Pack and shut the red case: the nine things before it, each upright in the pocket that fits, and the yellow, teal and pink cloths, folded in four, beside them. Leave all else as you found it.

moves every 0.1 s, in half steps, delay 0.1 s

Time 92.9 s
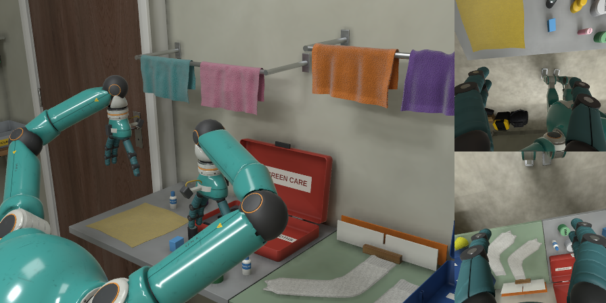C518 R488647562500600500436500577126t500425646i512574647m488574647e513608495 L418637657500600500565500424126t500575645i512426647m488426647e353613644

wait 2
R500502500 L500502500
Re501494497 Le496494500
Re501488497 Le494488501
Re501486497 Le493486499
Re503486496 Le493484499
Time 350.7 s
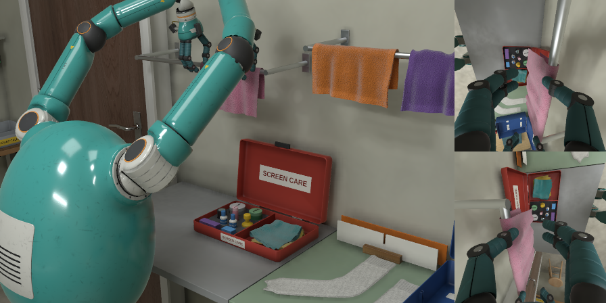C518 R513572673517597520435526429039t500472645i512528647m488528647e503550595 L475571705518597519565474571038t500528646i512473647m488472647e398545685

R502500504 Lt500504501
R504500504 L504500504
R505500506t500496501 L505498506
R505500506t500495501 L506500508
R505500506 L506500508t500505500
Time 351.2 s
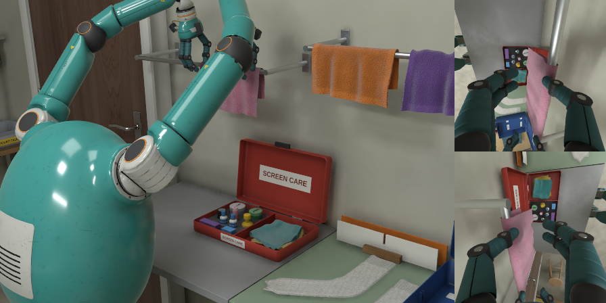C518 R513572673517597519435526429038t500473645i512528647m488528647e503550595 L476571705518597519565474571038t500528646i512473647m488472647e398545685

R506500508t500494501 L506502508
R508500507t500493501 L506502508
R508500507t500492501 L505500506
R508500507t500490502 L505500506t500500501
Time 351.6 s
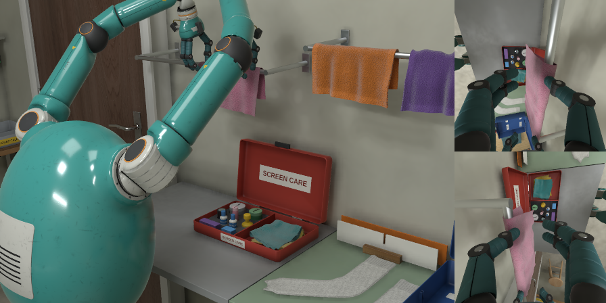C518 R513572673517597519435526429036t500475645i512528647m488528647e502550596 L477570707518597519565474571042t500532646i512473647m488472647e400545684

R506502508t500489502 L507502505t500499500
R506502508t500488502 L507502505t500497500
R509504509 L505502506t500497499
R508506507t500491502 L506504508t500497499
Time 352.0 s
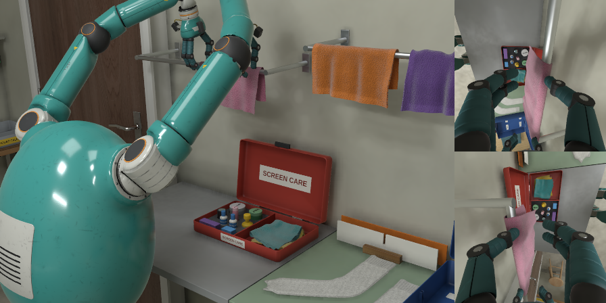C518 R514571674518596520435527429039t500471645i512528647m488528647e501550597 L477570707518597519565474571042t500532646i512473647m488472647e401546684

R504500504t500497501 L505504506t500497499
R502498504t500501501 L504502504
R502500504t500505500
Rt500507499 L502500504
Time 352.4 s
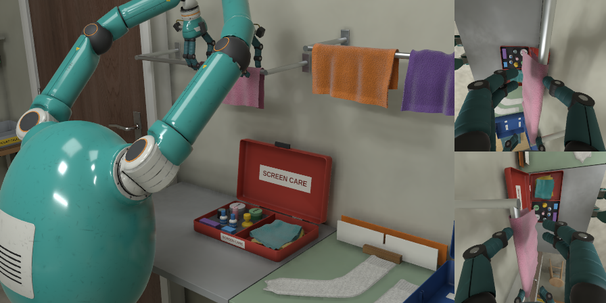C518 R515571675517597519435526429048t500463647i512528647m488528647e501550599 L479570709518597519565474571039t500529645i512473647m488472647e402547684

R501504502t500506499
Rt500506499 L503502501
R500504500t500506499 L502504499t500500501
Rt500506499
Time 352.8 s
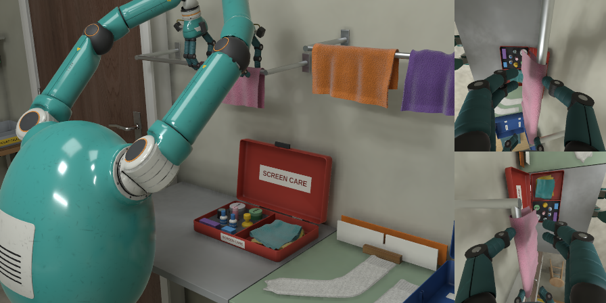C518 R516571676518596520435526429044t500467646i512528647m488528647e501550599 L479571709518597519565474571038t500528645i512473647m488472647e403547684

Rt500506499
Rt500507499
Lt500499500
hold
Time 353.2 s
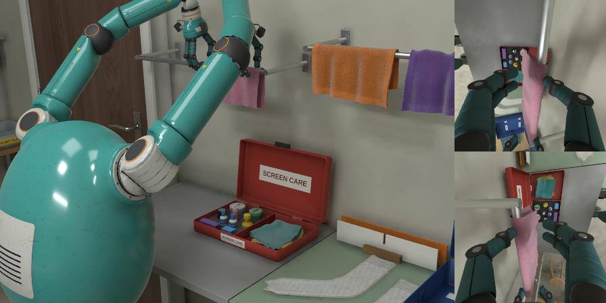C518 R516571676518596520435527429042t500469646i512528647m488528647e501550599 L479571709518597519565474571040t500530646i512473647m488472647e403547684

Rt500507498 Lt500499499
hold
Rt500507499
hold
Lt500498500
hold
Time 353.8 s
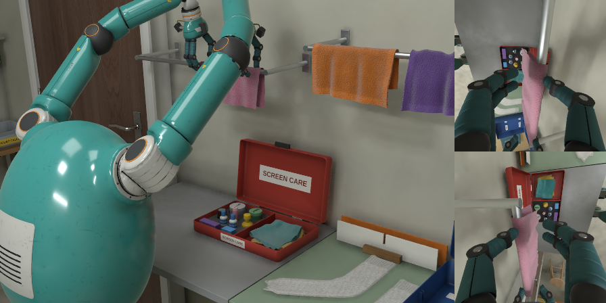C518 R516571676518596520435527429039t500472645i512528647m488528647e501550599 L479571709518597519565474571040t500530645i512473647m488472647e403547684

hold
Rt500504500 Lt500497500
hold
R500508500t500503500
R501508502 L500502500
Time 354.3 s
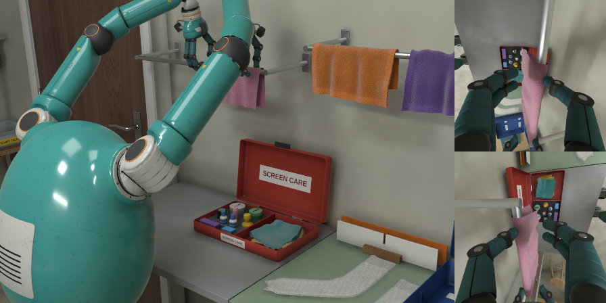C518 R516571676518596520435527429038t500472645i512528647m488528647e501550599 L479571709518597519565474571040t500530646i512473647m488472647e403547684

L501504502t500497499
R502510504
Rt500502500 L501506502
R502510504t500501500 L501506502
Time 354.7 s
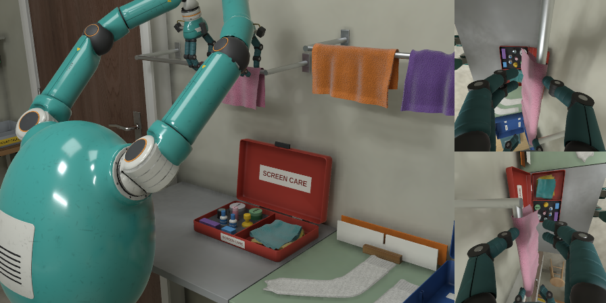C518 R516571676518596520435527429038t500473645i512528647m488528647e501550599 L479571709518596519565474571039t500529645i512473647m488472647e403547684

L501506502
hold
Rt500500501
hold
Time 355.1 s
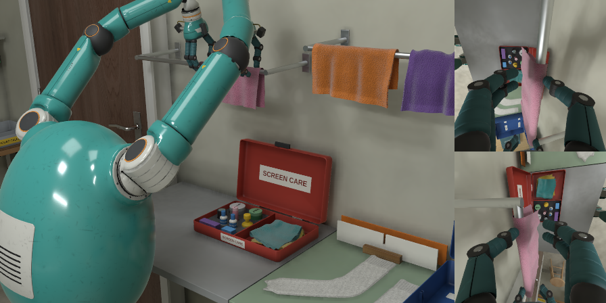C518 R516571677518596520435527429038t500473645i512528647m488528647e500551600 L479572710518596519565474571040t500530645i512473647m488472647e403547684

Rt500500501 Lt500496500
hold
Rt500501500
hold
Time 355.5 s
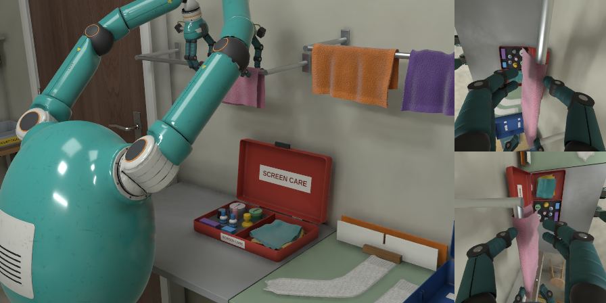C518 R516571677518596520435527429041t500470646i512528647m488528647e501551600 L480572710518596519565474571040t500530646i512473647m488472647e403547684

Rt500503499
hold
Rt500504499 Lt500495499
hold
Rt500505499 L500500500
R502502499 Lt500494499
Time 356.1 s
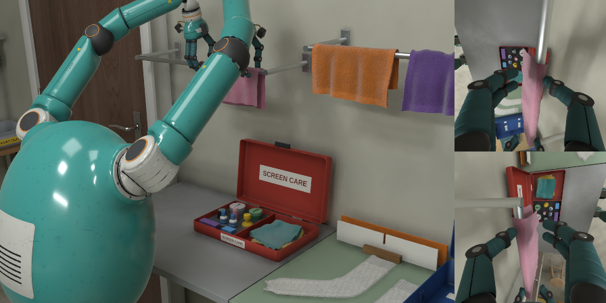C518 R516572677518596520435527429042t500469646i512528647m488528647e501551600 L480572710518596519565474571040t500530646i512473647m488472647e403547684

R503500501496500502500 L503498501t500495499
R504496503t500505499 L504496504
R505496506t500503500m500499500 L505498506499500503500
R509498509 L505500506t500499500
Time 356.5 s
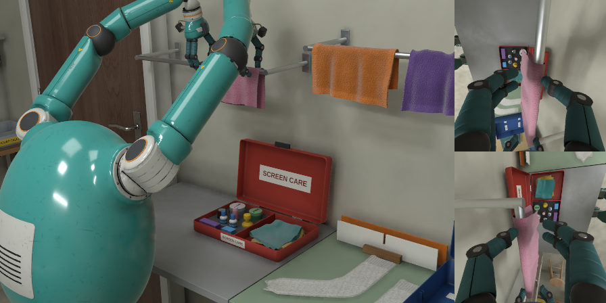C518 R517571677517597519435525428039t500471645i512528647m488528647e499551602 L480571710518597519565474571037t500527645i512473647m488472647e405548683

R511502508t500499501i500499500 L507502505t500502501m500501500
R511504508 L505502506t500503501
R508506507t500500501i500498500m500498499 L504502504t500501501i500502500m500502500
R505510506t500501500 L503504505
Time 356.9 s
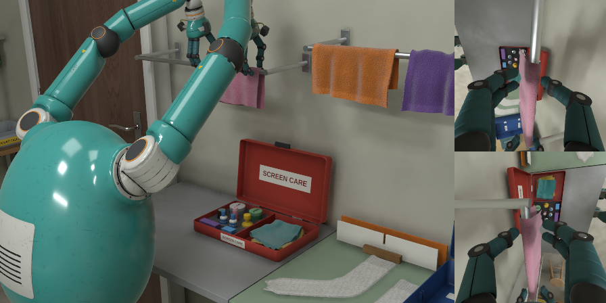C518 R519571679517597519435525428037t500473646i512527647m488527647e497552605 L481571711517597519565475572036t500526645i512473647m488473647e408549682

R502512504t500502499m500498499 L502506504t500499500
R501510502t500501499i500499500m500499500 Lm500501500
hold
R501502502
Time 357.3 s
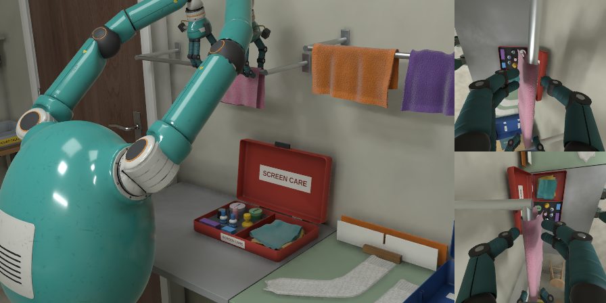C518 R519573680517597518435525428034t500474645i512526647m488525646e498553605 L482571712517597519565475572034t500526646i512475647m488474647e408549682

hold
L501502502
hold
hold
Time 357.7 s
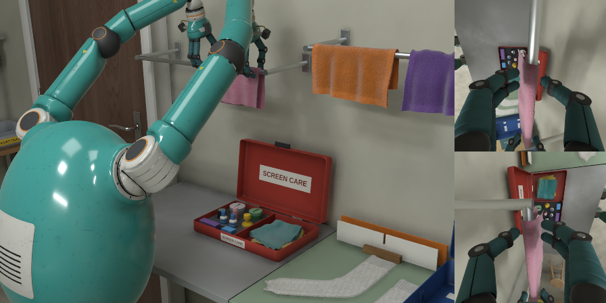C518 R519573680517597519435525428034t500474645i512525647m488525646e498553605 L482571712517597519565475571034t500526646i512475647m488475647e408549682

hold
R500498500i500499500 Lt500498499i500502499m500501499
R500496500t500503499i500497499m500497499 L503500501t500495498i500505498m500504499
R500496500t500502500i500497500m500497500 Lt500495500i500506500m500505500
Rt500503500i500495500m500496500
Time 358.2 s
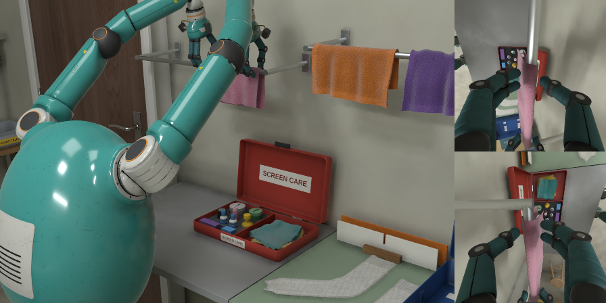C518 R519573680517597519435525428031t500475645i512524646m488524646e498553605 L482571712517597519565475571029t500523645i512478646m488477646e409549682

Rt500503501m500497501 Lt500497501i500503501m500503501
Rt500503500i500496500m500496500 Lt500496500i500505500m500504500
Rt500504500i500495500m500496500 Lt500495500i500506500m500505500
Rt500504500m500495500 Lt500495500i500506500m500505500
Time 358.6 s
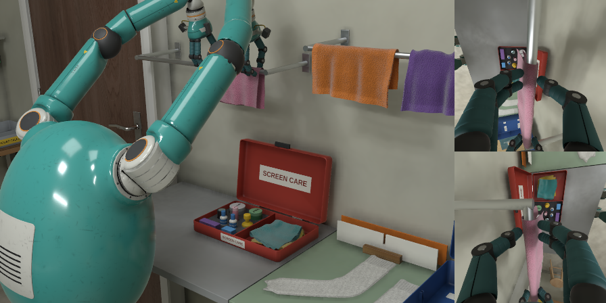C518 R519572680517597519435525428025t500478645i512520646m488521647e498553605 L482572712517597519565475571021t500519645i512482647m488481647e409550682

Rt500504500i500495500m500495500 Lt500495500i500505500m500505500
Rt500504500i500495500m500495500 Lt500494500i500506499m500505500
Rt500504500i500495500m500495500 Lt500499499i500507499m500506500
Rt500505500i500495500m500495500 Lt500499499i500508499m500506499
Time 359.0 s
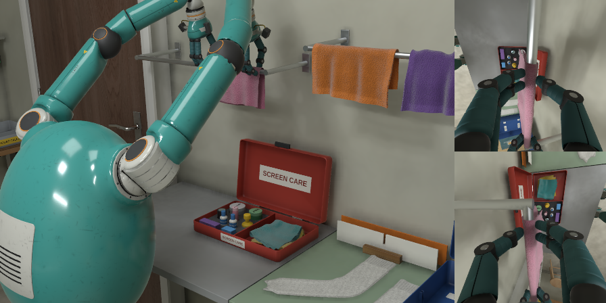C518 R519572680517597519435525428017t500481646i512515647m488515647e497553605 L482571712517597519565475572015t500517647i512485648m488485647e409549682

Rt500501500i500494500m500494500 Li500503499m500507499
Rt500501499i500493499m500493499 Lm500508499
Ri500492499m500492499 Lm500505499
Rt500503499i500496499m500497499 Lt500493498i500507498m500506498
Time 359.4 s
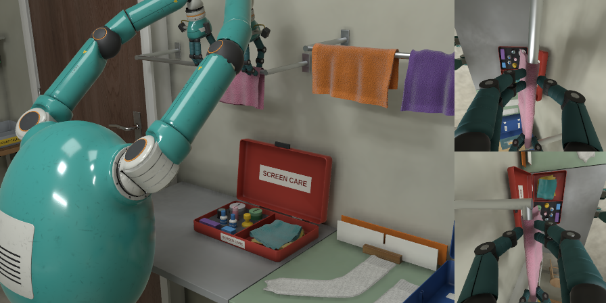C518 R519572680517597518435525428016t500480646i512513648m488513648e497553605 L482571712517597519565475571015t500519646i512486648m488487648e409549682

Rt500508497i500494497m500494497 Lt500489496i500510497m500509496
Rt500512496i500491496m500491496 Lt500486495i500512496m500511495
Rt500515495i500488495m500489495
Lt500487495
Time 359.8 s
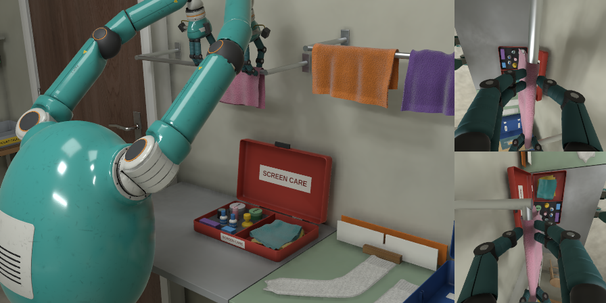C518 R519572680517597518435525428016t500480646i512513648m488513648e497553605 L482571712517597519565475571014t500518646i512487648m488487648e409550682

hold
hold
hold
hold
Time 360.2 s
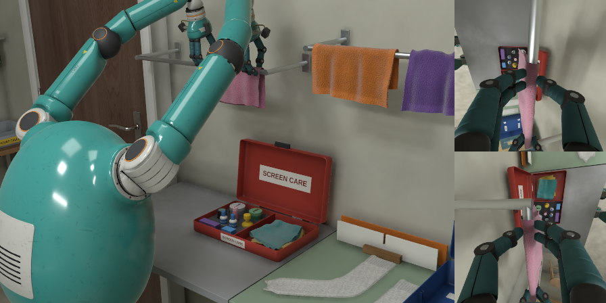C518 R519572680517597519435525428016t500480646i512513648m488513647e498553605 L482571712517597519565475571014t500518646i512487648m488487648e409550682

hold
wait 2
R504500503 L501500502
R503498501 L501498502
R501496502 L501498502
